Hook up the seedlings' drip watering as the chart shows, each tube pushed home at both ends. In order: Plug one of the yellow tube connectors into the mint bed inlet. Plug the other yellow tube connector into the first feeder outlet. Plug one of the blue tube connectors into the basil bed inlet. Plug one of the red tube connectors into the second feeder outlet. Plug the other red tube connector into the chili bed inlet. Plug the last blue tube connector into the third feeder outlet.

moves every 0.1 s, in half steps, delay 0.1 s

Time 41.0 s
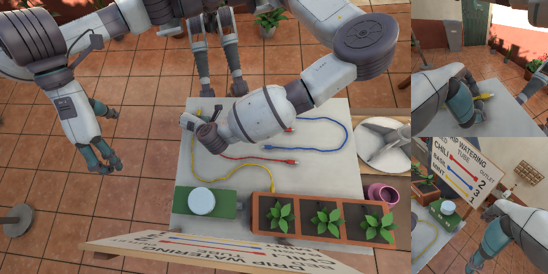C568 R426610293501600499516499401119t521486652i530630654m506630655e335614370 L465698346513582556597500478013t524465633i526418635m509446593e579606337

L500504500
hold
hold
hold
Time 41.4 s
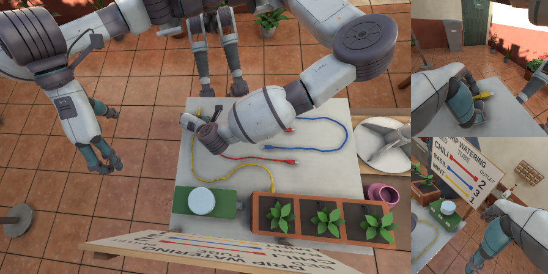C568 R426610293501600499516499401119t521486652i530630654m506630655e335614370 L465699346513582556597500478013t525465633i526418635m509446593e579607337

Lt499500501
Lt499497501i500503500
Lt499495500i500505500
hold
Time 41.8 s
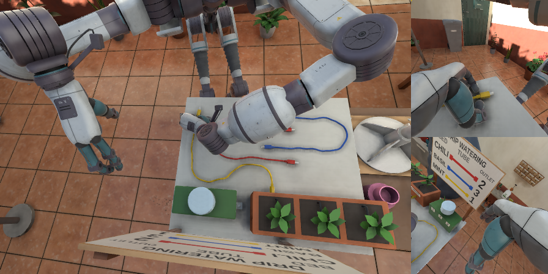C568 R426610293501600499516499401119t521486652i530630654m506630655e335614370 L465699346513582556597500478012t525465633i526419635m509446593e579606337

Lt499497500i500505500
Li500505500
Li500505500
Lt499498500i501505500
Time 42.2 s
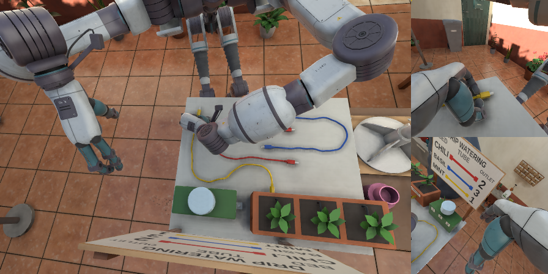C568 R426610293501600499516499401119t521486652i530630654m506630655e335614370 L465699346513582556597500478005t525461633i526425635m509446593e579607337

Lt499497500i501505500
Lt499496500i501505500
Lt499496500i500505500
Lt499501501i500501500
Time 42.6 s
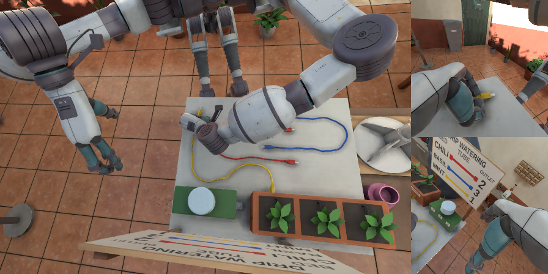C568 R426610293501600499516499401119t521486652i530630654m506630655e335614370 L465699346513582556597500478000t525459633i528431636m509446593e579607337

Lt500496499i501504498m500500499
Lt500492497i502508495m500501496
Lt500489496i502510494
Lm500500496
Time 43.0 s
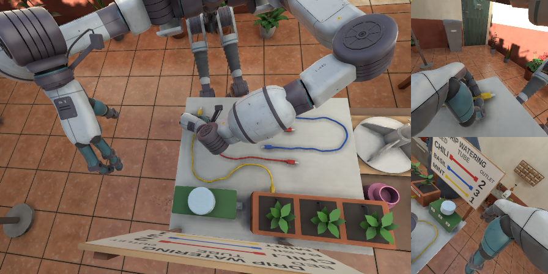C568 R426610293501600499516499401119t521486652i530630654m506630655e335614370 L465699346513582556597500478000t525459633i528431636m509446592e579607337

Li502511494m500500496
Lm500500496
Lm500500496
hold
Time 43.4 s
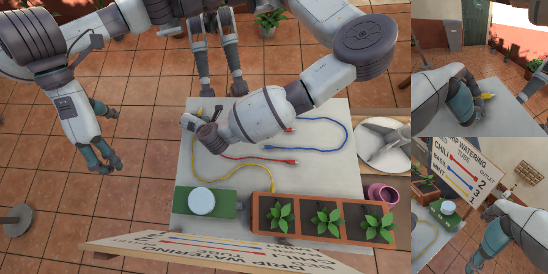C568 R426610293501600499516499401119t521486652i530630654m506630655e335614370 L465699346513582556597500478000t525458633i528431637m509446586e579607337

Lm500500496
hold
Lm500500496
hold
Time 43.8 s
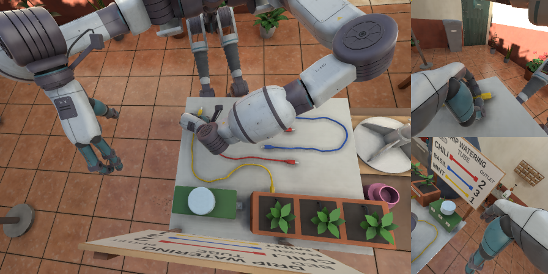C568 R426610293501600499516499401119t521486652i530630654m506630655e335614370 L465699346513582556597500478000t525458633i528431637m509446582e579607337

Lm500499498
hold
hold
L500500502
L500494502
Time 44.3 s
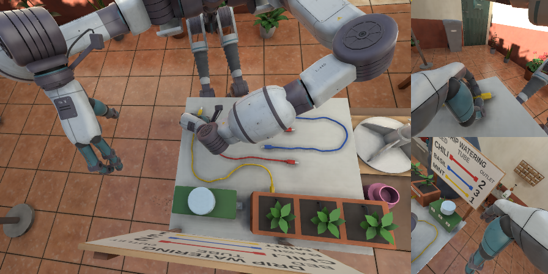C568 R426610293501600499516499401119t521486652i530630654m506630655e335614370 L465699346513582556597500478000t525458633i528431637m509445579e579607337

L498482502
L498466500t501493497i500508495m500499499
L500462500t501495498i500505498
L502472500
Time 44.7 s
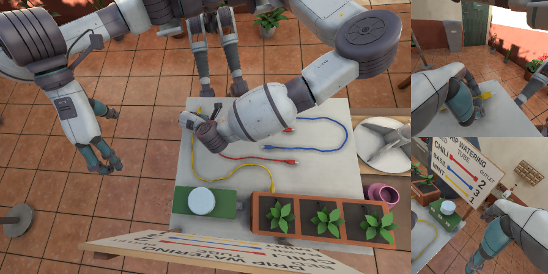C568 R426610293501600499516499401119t521486652i530630654m506630655e335614370 L465695346513582555597500478000t524458633i528433635m509445579e579604338

L502484500
hold
hold
hold
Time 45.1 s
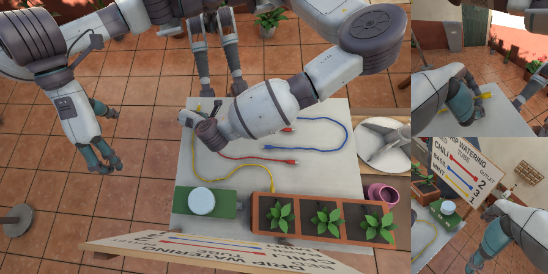C568 R426610293501600499516499401119t521486652i530630654m506630655e335614370 L465692347513582556597500478000t524458634i528433636m509444578e580602338

L500498498498504500500
L503496494496510502500
L505490486492518501500
L508488483488526501500
L508484479484532502500t501494497i501506497
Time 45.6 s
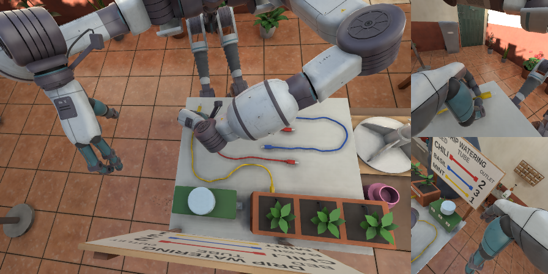C568 R426610293501600499516499401119t521486652i530630654m506630655e335614370 L466691345516584552596500471000t524458634i528433636m509444578e579601338

L510484479484534502500
L512482477482534502500t501493497i501507497
L512480477482536500500t501494497i501506497
L510482477482536500500t501492497
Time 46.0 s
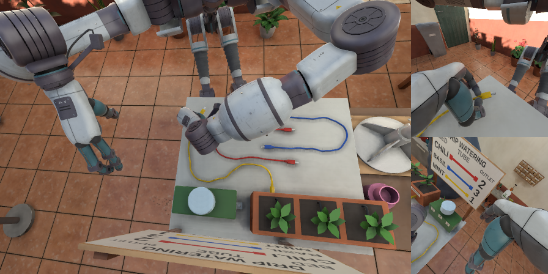C568 R426610293501600499516499401119t521486652i530630654m506630655e335614370 L469688340524590538587498450000t524458634i528433636m509444578e574598337

L510484477484536500500t501491496i501507496
L512486477484536500500t501492497
L512488477484538500500t501491496
L512492477484538498500i502508496
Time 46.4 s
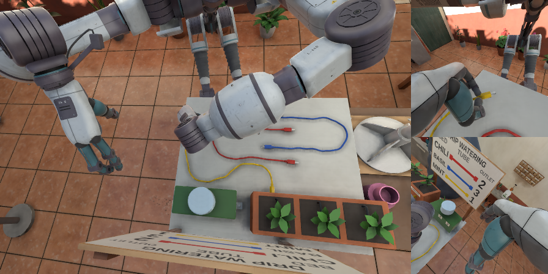C568 R426610293501600499516499401119t521486652i530630654m506630655e335614370 L471684334530593519571491430000t524458634i528433636m509444578e569594337

L512494477484536496500t502489495i502509495
L512496479484536496500i502510495
L512498479484536496500t502488495
L512500479484536494500
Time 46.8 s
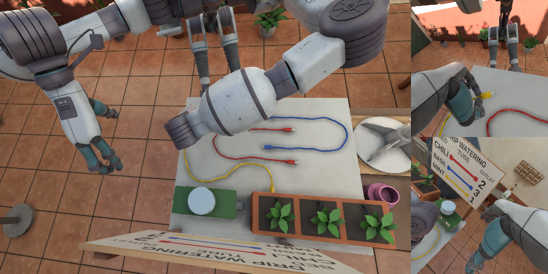C568 R426610293501600499516499401119t521486652i530630654m506630655e335614370 L474683329533594500551482416000t524457634i528433636m509444578e565591337

L512502477484536494500e476476504
L512502479484538494500e474476503
L512500479486538495500e478478504
L514500479489538493500
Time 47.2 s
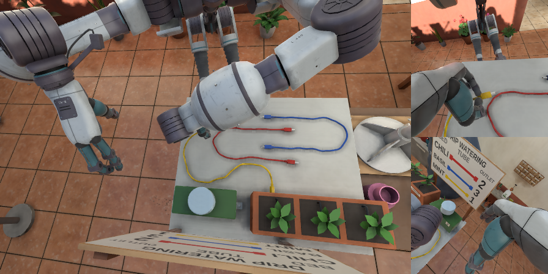C568 R426610293501600499516499401119t521486652i530630654m506630655e335614370 L477683323534592482527472408000t524457634i528433636m509444578e560587338

L514502477489538493500
L514502477491538491500e493516493
L512502475493538491500e497528490
L514504475493536489500
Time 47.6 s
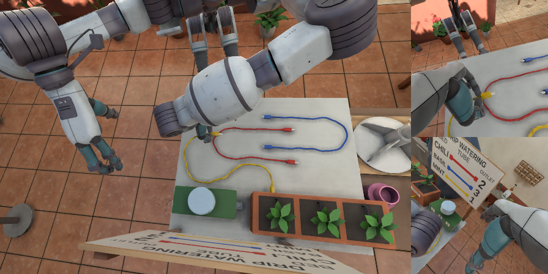C568 R426610293501600499516499401119t521486652i530630654m506630655e335614370 L480683318531589466499464407000t524457634i528433636m509444578e557585338

L514500475491538489500i502511494
L514500479493538489500
L514500479495538489500
L514502477499538490500
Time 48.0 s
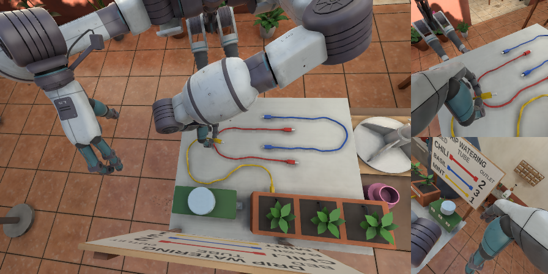C568 R426610293501600499516499401119t521486652i530630654m506630655e335614370 L483684312525585454472461412000t524457634i531434636m509444578e556586337

L514502477501538490500
L516502477501538488500
L514502477501538488500
L514502477503538488500
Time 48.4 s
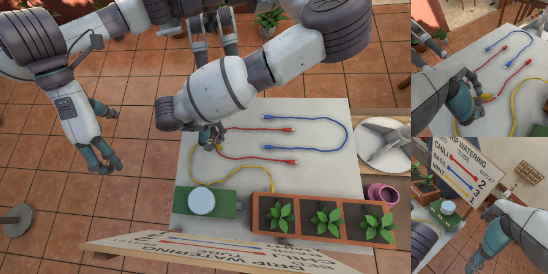C568 R426610293501600499516499401119t521486652i530630654m506630655e335614370 L486684307518584449447465423000t523456634i532434636m509444578e555585337

L514500477503538488500
L516500475505536490500t502490496i498509495e501484506
L514500475505536490500t502489495i498510494e503484506
L514500475507538491500t502490496i498509495
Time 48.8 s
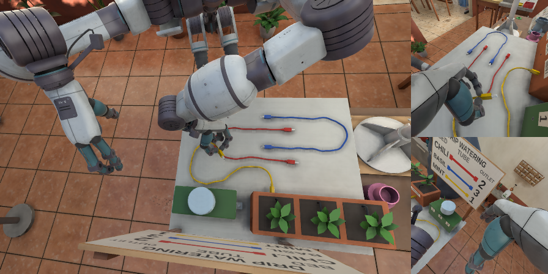C568 R426610293501600499516499401119t521486652i530630654m506630655e335614370 L488684302510585448425472440000t523456634i531434636m509444578e555584338

L514502477509538491500t503489495i500510494
L516500477511536491500t503490495
L516500477511536491500t503493497i501507496
L514500477511536491500t502494498i500506497
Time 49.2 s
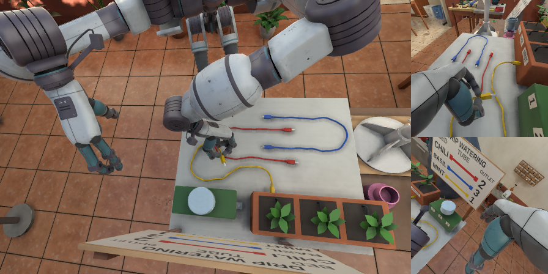C568 R426610293501600499516499401119t521486652i530630654m506630655e335614370 L491684298502588452410481460000t523456634i529434636m509444578e558582339

L512502475511536491500t502494497
L511504471511536491500e528522497
L509508465511536491500e533534493
L506516460511532493500t502492497i501507496
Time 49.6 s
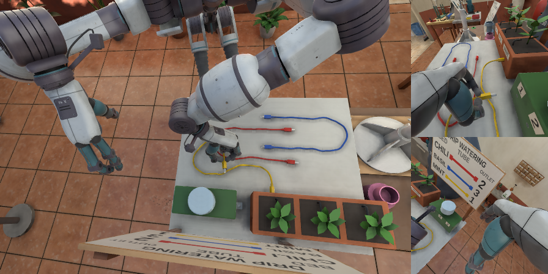C568 R426610293501600499516499401119t521486652i530630654m506630655e335614370 L493685293497592460402489483000t522457634i528434636m509444578e562583339

L502516460509528495500t502493497i501506496
L499514468506518497500t502492497i501507496
L498508480504512498500t503491496i502508495
L497504490t502492497i501507496
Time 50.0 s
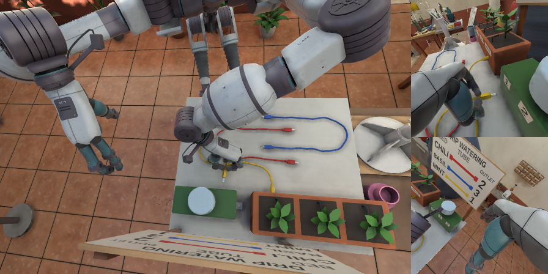C568 R426610293501600499516499401119t521486652i530630654m506630655e335614370 L494688285493595469400494502000t522457634i527434636m509444578e564588338

Lt502494497i501506497
L500500500
hold
hold
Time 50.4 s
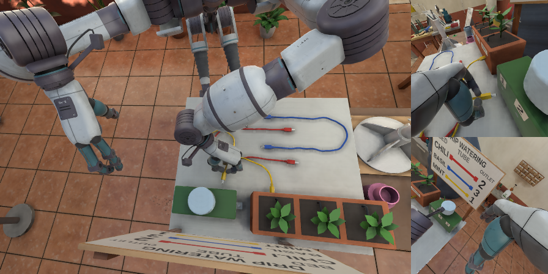C568 R426610293501600499516499401119t521486652i530630654m506630655e335614370 L494689284493595470400494505000t522457634i527434636m509444578e564588338

L500500498500494500500
L501500492500488500500
L501500486502480500500
L502500480504476500500
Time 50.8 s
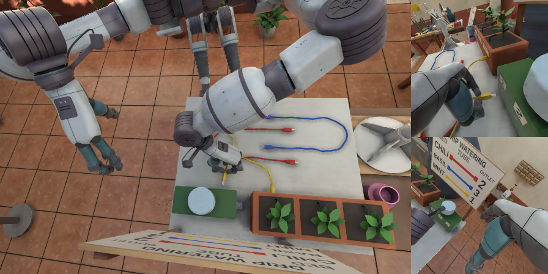C568 R426610293501600499516499401119t521486652i530630654m506630655e335614370 L494689283494595469400494499000t522457634i527434636m509444578e564589338

L502502484504482500500
L501502488t502492497i501507496
L501500494t502493498i501506497
hold
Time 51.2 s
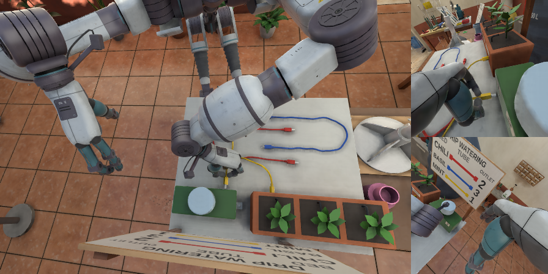C568 R426610292501600499516499401119t521486652i530630654m506630655e335614370 L494689280497596471401494489000t522457634i527434636m509444578e561592336

hold
hold
L500500496
L501500494
